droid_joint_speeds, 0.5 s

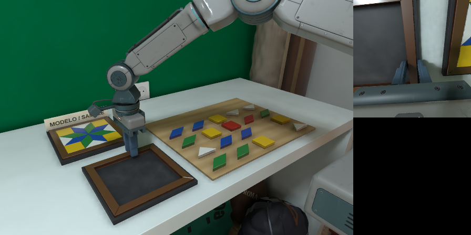R joints -25 65 20 64 -23 54 -43, 599 372 28, 0 -1 -100, 100 1 0, 24. Torso joints 479. Base. Camera 13 617 418, 75 -52 -42, -57 -82 0

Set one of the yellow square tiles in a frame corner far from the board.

[0.04, -0.12, 0.02, 0.10, 0.02, 0.03, -0.02, 0.78, 0.000, 0.000, 0.000, 0.000]
